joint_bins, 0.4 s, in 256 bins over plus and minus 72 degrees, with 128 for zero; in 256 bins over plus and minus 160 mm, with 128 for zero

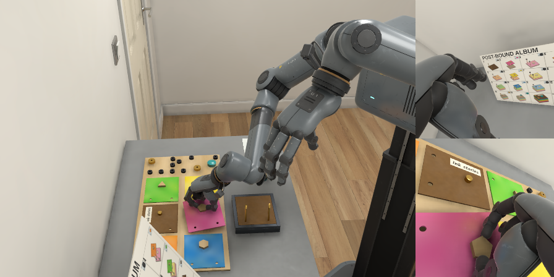R joints 14 48 -47 95 10 -84 114, 515 -355 874, 0 1 -100, 40 -92 -1, 13, tips 17 24 108, 25 63 109, 6 44 69, -13 40 61. L joints 99 57 -64 86 -102 85 -129, 603 60 1367, 0 0 -100, -100 0 0, 96, tips 17 13 122, 29 -106 123, 6 -107 125, -18 -107 121. Torso joints 817. Base. Camera 1103 476 1858, -49 -66 -58, -79 61 -3

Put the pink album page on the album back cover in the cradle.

129 131 128 132 130 126 129 24 128 128 128 128 128 128 128 128 127 128 128 127 128 128 128 128 128 128 128 255 128 128 128 128 128 128 128 128 128 128 128 128 128 128 128 128
